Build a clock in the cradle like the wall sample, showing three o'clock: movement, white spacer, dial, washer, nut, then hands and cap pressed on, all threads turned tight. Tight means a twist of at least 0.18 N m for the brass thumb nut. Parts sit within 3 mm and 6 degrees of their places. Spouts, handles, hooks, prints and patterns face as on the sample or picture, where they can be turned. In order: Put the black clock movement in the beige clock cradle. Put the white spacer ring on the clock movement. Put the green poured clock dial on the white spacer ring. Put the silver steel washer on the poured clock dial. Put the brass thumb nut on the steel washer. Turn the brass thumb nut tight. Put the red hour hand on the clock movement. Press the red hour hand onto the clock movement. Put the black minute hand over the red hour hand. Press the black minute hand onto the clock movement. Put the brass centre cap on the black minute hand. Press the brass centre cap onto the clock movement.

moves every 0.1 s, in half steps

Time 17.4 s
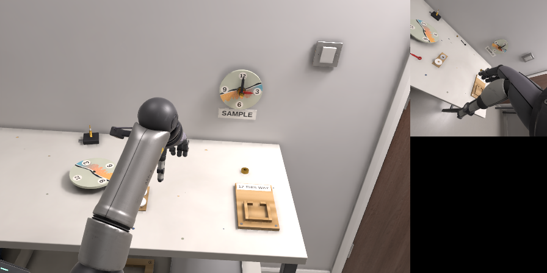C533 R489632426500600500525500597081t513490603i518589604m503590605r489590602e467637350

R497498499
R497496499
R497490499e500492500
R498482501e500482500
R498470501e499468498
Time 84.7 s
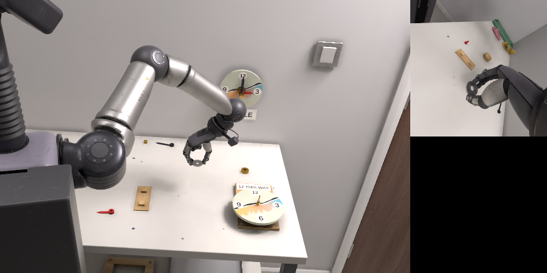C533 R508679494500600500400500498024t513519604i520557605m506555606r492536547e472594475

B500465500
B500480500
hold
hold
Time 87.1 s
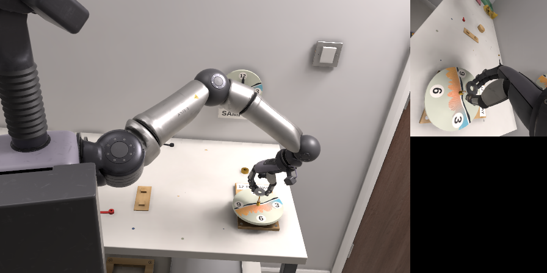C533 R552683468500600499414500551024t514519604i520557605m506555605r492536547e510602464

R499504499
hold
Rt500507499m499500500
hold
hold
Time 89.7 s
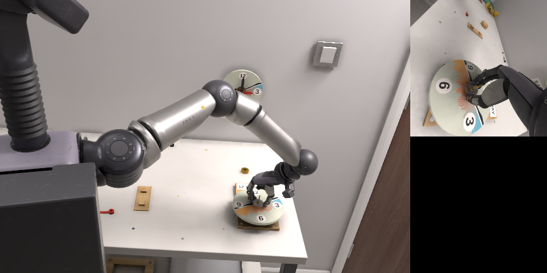C533 R552694469498600499414499551024t513519604i520557605m505555605r492536547e515608462

Rt500499500i500501500m500501500
Rt500498500i500502500m499502500
Rt500497500i500503500m499504500
Rt500496500i500504500m500505500
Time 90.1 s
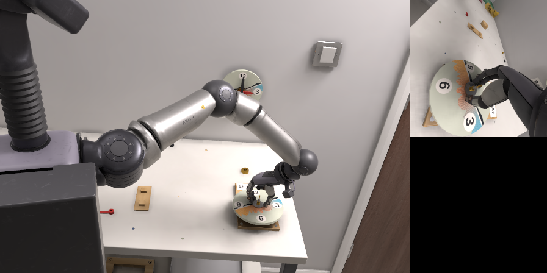C533 R552694469498600499414499551029t512517604i520560606m505557605r492536547e515608462

Rt500497500i500504500m500507500r500499504
Rt500499500r500498505
Rr500498506
Ri500501500m501501500r500499504
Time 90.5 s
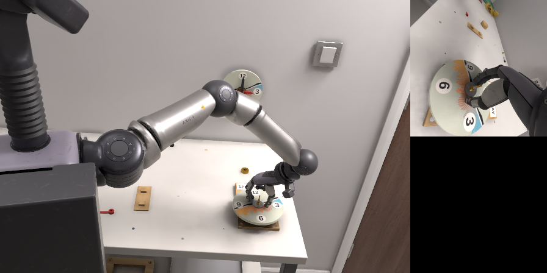C533 R552693469498600499414499551037t512515604i520563606m505564605r492534552e515608462

Rr500500503
Rr500500502
hold
hold
R499482499
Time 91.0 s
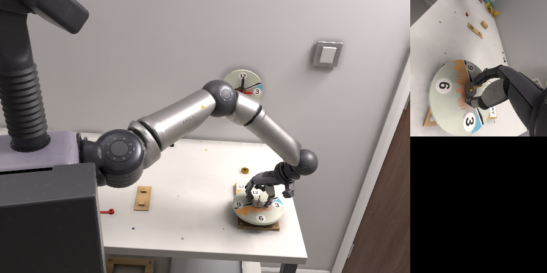C533 R552693469498600499414499551037t512515604i520564606m506564605r492534555e515608462

R499462501
R497430511500502500500
R495412527500506500500
R493422562501518499500
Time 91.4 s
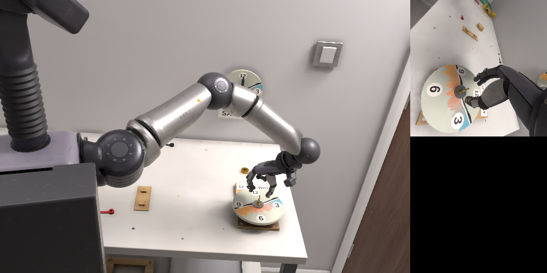C533 R552683471498600499415499553037t512515604i520564606m506564605r492534555e512604464

R491450597503530497500
R488482626503538497500
R487502641501542499500e477504522
R487518644501542499500e480516522
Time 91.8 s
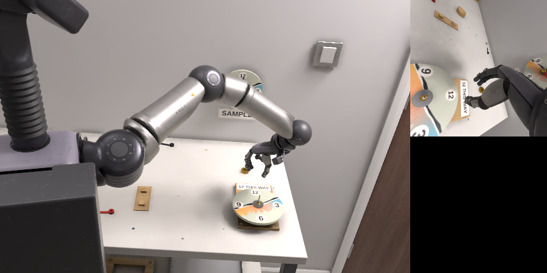C533 R551680490499600500427500568037t512515604i520564606m506564605r492534555e507601467

R487528644500542497500e484528524
R487538641501542499500
R488548634501540499500
R490554607501534499500
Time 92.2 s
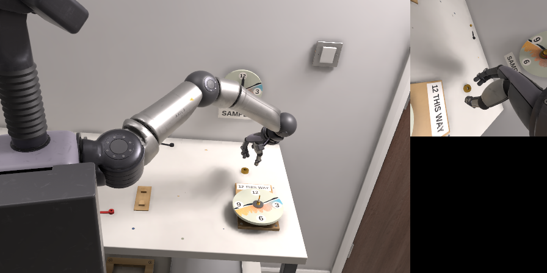C533 R549686512500600500444500583037t512515604i520564606m506564605r492534555e504607471

R492558578501524499500
R495556544
R498548521500508500500
R498532507
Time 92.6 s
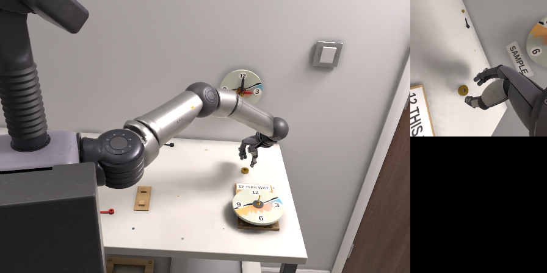C533 R549695520500600499451500587037t512515604i520564606m506564605r492534555e505615473

R499516501
R499506499501500499500
hold
hold
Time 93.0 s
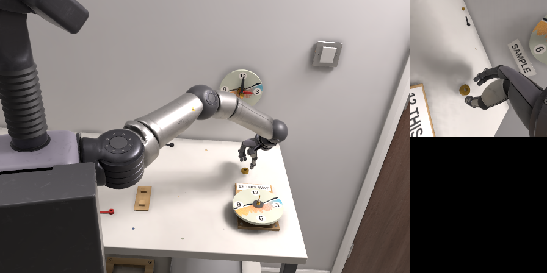C533 R549697520500600500451500587037t512515604i520564606m506564605r492534555e505617473

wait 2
R496506499
R493516498
R493528498
R493534498
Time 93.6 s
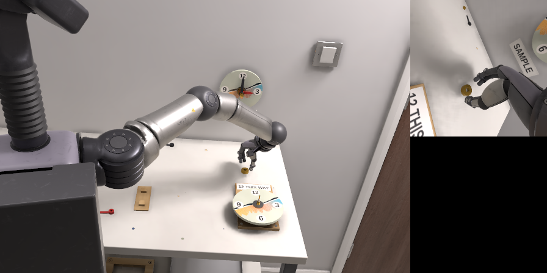C533 R548699521500600500451500587037t512515604i520564606m506564605r492534555e505618473

R496534499
R496528499
hold
R499508499
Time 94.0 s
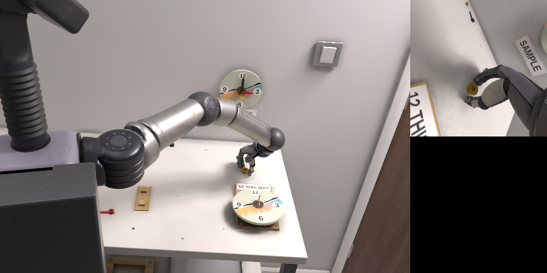C533 R548704520500600500451500587037t512515604i520564606m506564605r492534555e505622473

hold
R499500499
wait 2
Rt500505500i500494500m500495500
hold
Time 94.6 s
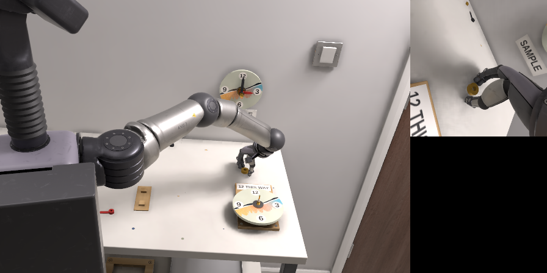C533 R548704521500600500451500587035t512516604i520564606m506563605r492534555e506622473

Rt500505500m500495500
Rt500504500i500493500m500495500
Rt500504500i500493500m500495500
Rt500504500i499493499m500495500
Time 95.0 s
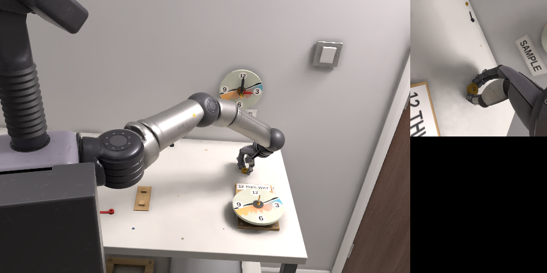C533 R548704521500600500451500587023t513521605i521557606m506556605r492534555e506622473

Rt500504500i499492499m500495500
Rt500502499i499497499m500499499
Rt501507498i499496499m499498499r500500499
Rt501512497i499494498m499496498r500500497
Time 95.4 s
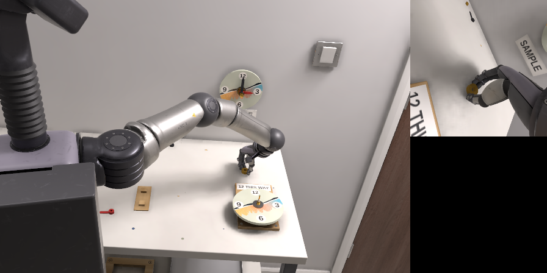C533 R548704521500600500451500587021t512521604i520555606m505555605r492534555e506622473

Rt501512497
Rt501512497i499493498m500495498
Ri499492498r500500498
Rr500500498
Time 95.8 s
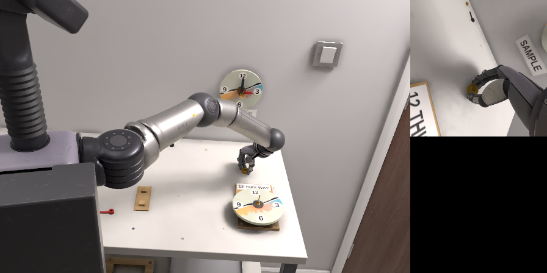C533 R548704521500600500451500587019t512523604i520555606m505554605r492534552e506622473

Rr500500498
hold
Rr500500498
R499494499
R499480499
R499456496r500501499
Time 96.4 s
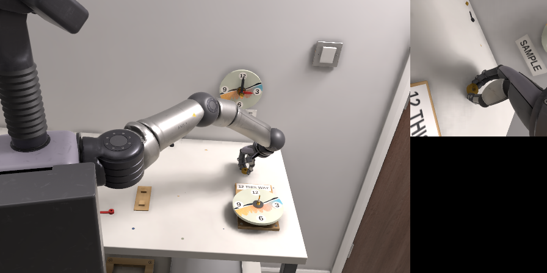C533 R548704520500600500451500587019t512523604i520555606m505554605r492534549e506622473

R497426489
R499416482500494500500
R499422473500482500500r500501499
R500440469500468500500
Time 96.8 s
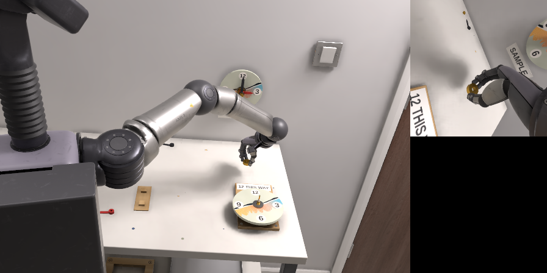C533 R548692518500600500449500586019t512523604i520554606m505554605r492535548e504613473

R502454462500458500500
R503462458500450500500
R502466453500448500500
R501470449499448501500
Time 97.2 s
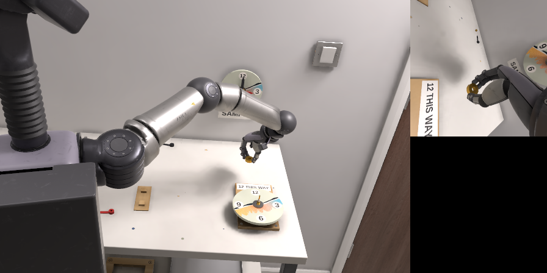C533 R549686512500600500429500571019t512523604i520554606m505554605r492536547e506611471

R501472446499448501500e521498482
R502476445499448501500
R502478445500446500500
R502480445500446500500
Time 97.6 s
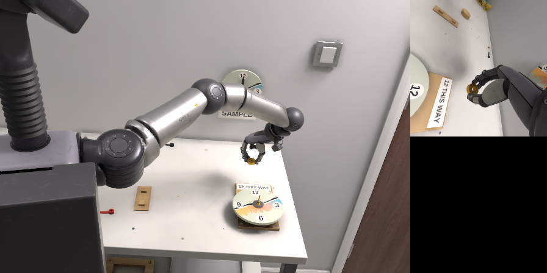C533 R549682504500600500412500548019t512523604i520554606m505554605r492536547e509611469

R502482445500446500500
R502484448500448500500
R502486448500448500500
R504488446500448500500
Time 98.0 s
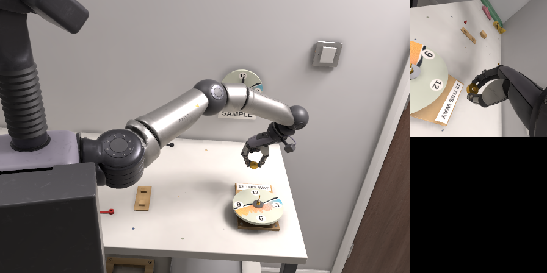C533 R550680496500600500402500520019t512523604i520554606m505554605r492536547e509611468

R502488445500448500500
R501490446499448501500
R501490446499448501500
R501492446499446499500
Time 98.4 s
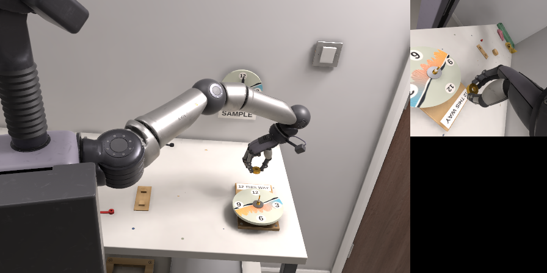C533 R551678487500600500400500492019t512523604i520554606m505554605r492536547e509611469

R502492445499446499500
R501494446500446500500
R501494446500448500500
R501496446500448500500e483486511
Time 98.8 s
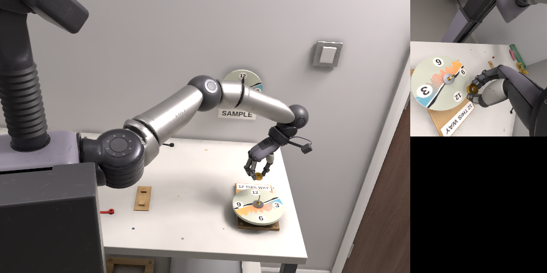C533 R551678479500600500407500463019t512523604i520554606m505554605r492536547e506609471

R502496448500448500500
R502498448500448500500
R502502451499450501500
R501514460499460501500
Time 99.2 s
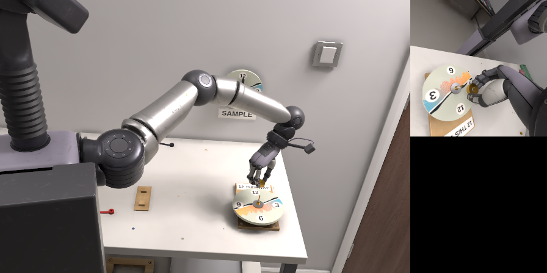C533 R552678471500600500421500439019t512523604i520554606m505554605r492536547e502607473

R500526475
R500530486499488499500
hold
hold
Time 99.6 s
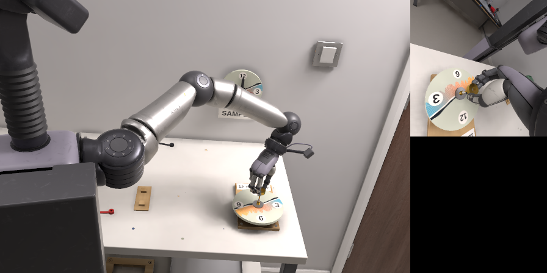C533 R552682468500600499428499430019t512523604i520554606m505554605r492536547e501608474

hold
hold
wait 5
R496508499
R494518500499500499500
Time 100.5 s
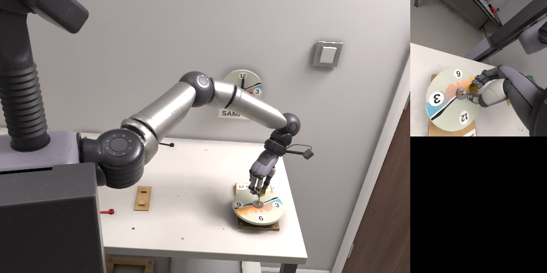C533 R552683468500600499428500430019t512523604i520554606m505554605r492536547e501609474

R496530501
R496538501
R497536500
R499532499
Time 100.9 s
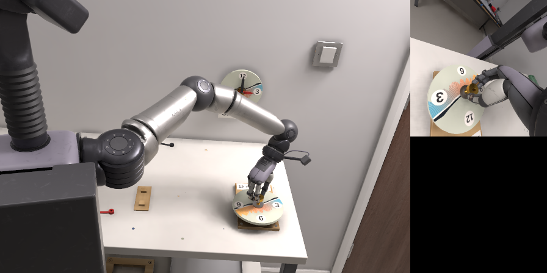C533 R552689468501600499428499430019t512523604i520554606m505554605r492536547e501612474

R499524499
R499520499
hold
R499506499
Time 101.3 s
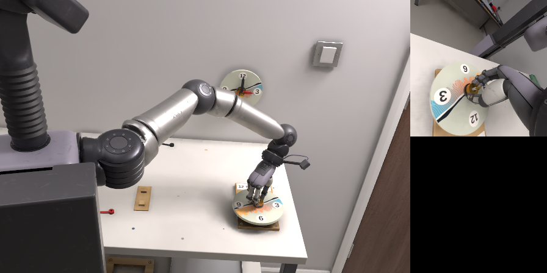C533 R552692468501600499428500430019t512523604i520554606m505554605r492536547e502614474

hold
hold
R499500499501508501500
R499500499501518501500
R497500500503538500500
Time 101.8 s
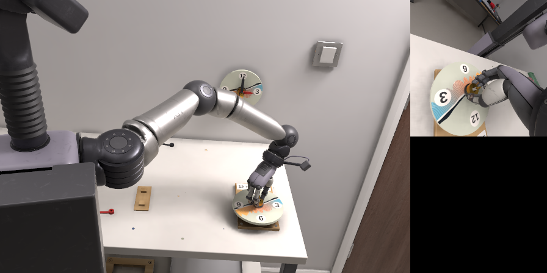C533 R552692468500600499425500434019t511523604i520554606m505554605r492536547e503614474

R497500500503560500500
R497500500503588500500t504512497m500497499r499501499e543492464
R497500500500614500500
R497500500500630500500
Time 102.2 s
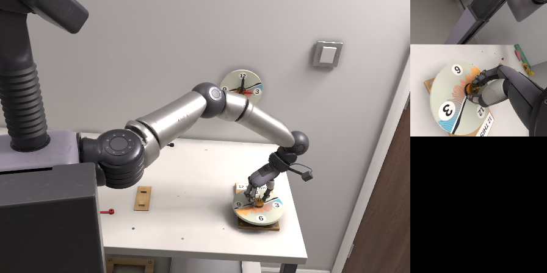C533 R552692468501600500403501475019t512522604i521554606m505554605r491536546e509614469

R497498500500638500500
R499498501501642501500
R499498501501644501500
R499500501501644501500e499456487
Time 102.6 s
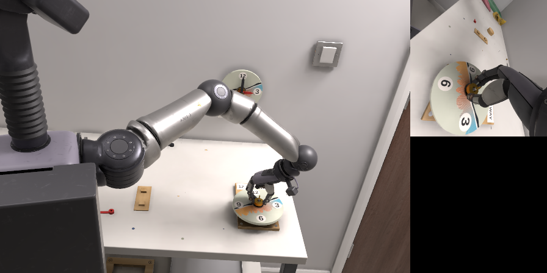C533 R552692468500600500413501549019t512522604i520554606m505553605r491536546e512610466

R499500501501644501500
R499498501500644500500
R499498501500644500500
R499498501500642500500
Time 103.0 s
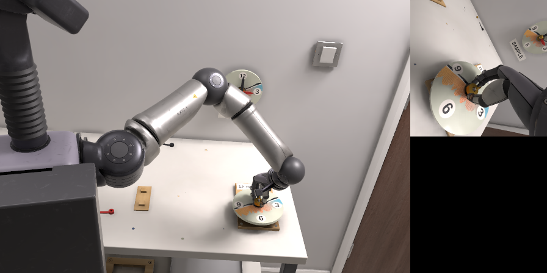C533 R552692468500600500472500596019t512522604i520554606m505553605r491536546e509602466

R497498500500642500500
R497498500500642500500
R497500500500644500500e440448516
R497498500501644499500
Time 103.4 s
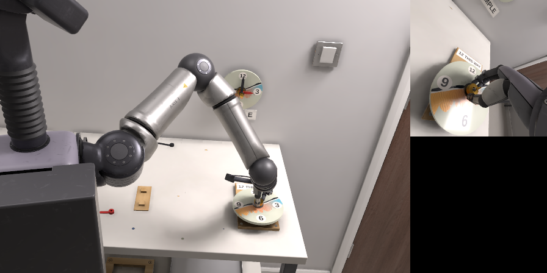C533 R553692468500600500547500588019t512522604i520553605m505553605r491536546e501595468

R497498500501644499500
R497498500500642500500
R497500500500642500500
R496500499500642500500
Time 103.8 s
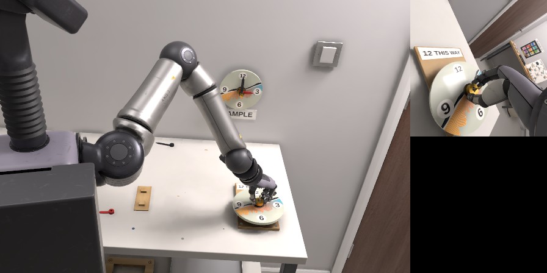C533 R553692468500600499595500531019t512522604i520553606m505553605r491536546e490589472

R494500500501644499500
R494498500501644499500
R493498501501644499500e470530526
R493498501500642500500
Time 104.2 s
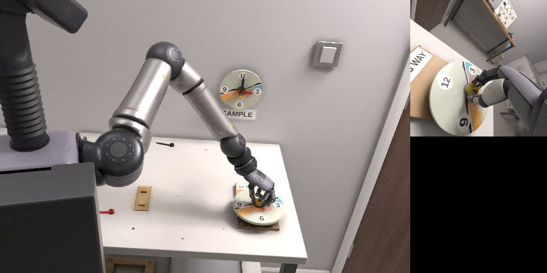C533 R553692467500600500589500455019t512522604i520554606m505554605r491536546e482592476

R493498501500642500500
R493500501500642500500
R493500501500642500500
R494498500500642500500
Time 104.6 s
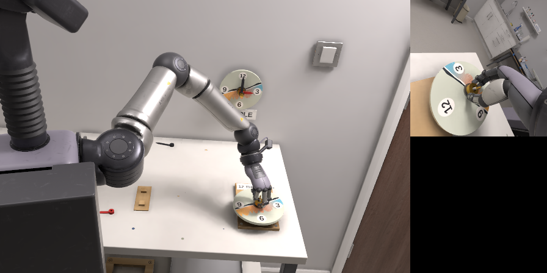C533 R552692467501600500533500405019t512523604i521554606m505554605r491536546e485599479

R494498500500642500500
R496498501501642501500
R496498501501638501500
R496498501501620501500
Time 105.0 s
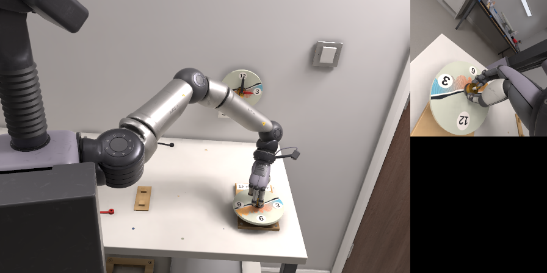C533 R552692468501600500458501409019t513523604i521554606m505554605r491536546e497607476

R497498500499598501500
R497498500499564501500
hold
hold
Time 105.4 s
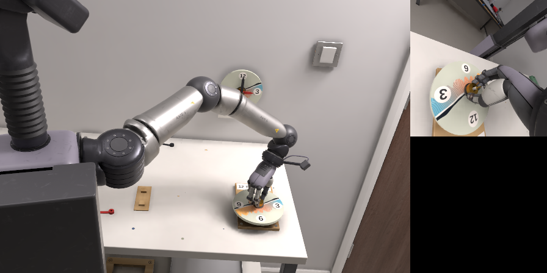C533 R552692468500600500429500430019t513523604i521555606m505554605r491536546e505611472

hold
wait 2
R496498499500498500500t501506499i499496499m500499500
R497498500500492500500t500501500i500499500m500499500
R497498500500472500500t500499500i500502500m500502500
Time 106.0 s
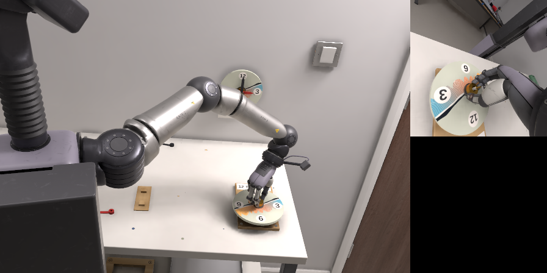C533 R552692468500600500429499430020t513522604i521555606m505554605r491536546e505611472

R497498500501448499500t500498500i500503500m500503500
R499500499501416499500t500496500i500504500m500504500e454478525
R499498499500388500500t500496500i500504500m500504500
R499498499500370500500t500498500i500504500m500503500r500500501
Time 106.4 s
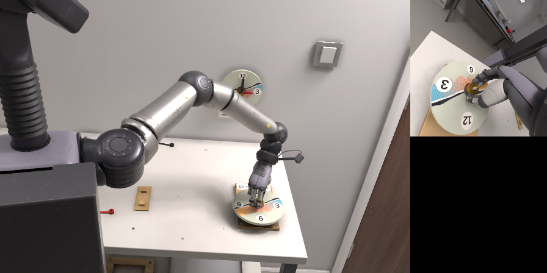C533 R552692468500600500460500408028t513518605i521559606m505558605r491536546e499608475

R499496499499362501500m500502500r500499504
R499496499500360500500i499500499
R499496499499360499500m500501500r500499504
R500496500499360499500r501499504
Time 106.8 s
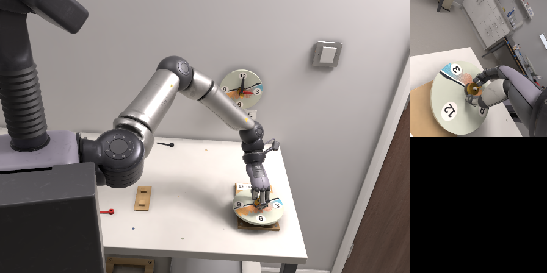C533 R552692468500600500534500406030t512518604i520561605m505560605r491535550e486600479

R500498500499360499500r501499504
R499498501500360500500r500499504
R499498501500358500500r500499502
R499498501500358500500
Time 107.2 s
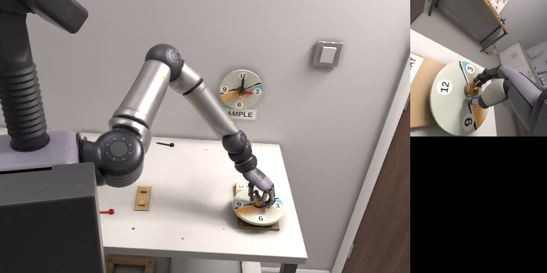C533 R553692467500600499590500456030t512518604i520560605m505560605r492534555e481593477

R497498503500360500500e543474472
R496498504501360501500
R496498504501360501500e568494467
R494500503503360503500
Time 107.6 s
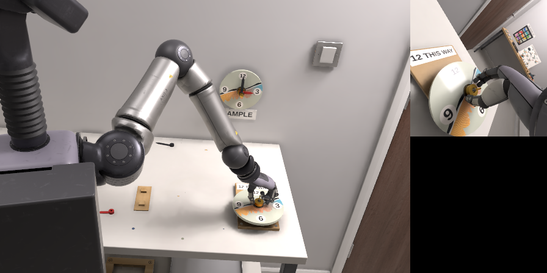C533 R553692468500600499595500531030t512518604i520560605m505560605r492534555e489589472

R494500503503360500500
R494498503501360501500
R494498500501360501500
R493498498501360501500
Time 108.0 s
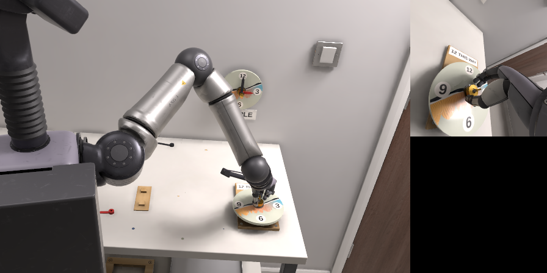C533 R553692469501600499547500588030t513517605i520560605m505560605r492534555e501592467

R494498497500360503500
R494498497500360503500
R494498497499360501500
R496500496500360500500t500501500
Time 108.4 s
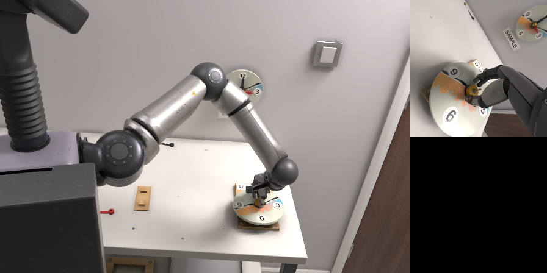C533 R552692469500600500472500596031t513517605i520560605m505560605r492534555e509599464

R496500496500364500500
R497498497499380501500
R499498499499402501500
R499498499499436501500
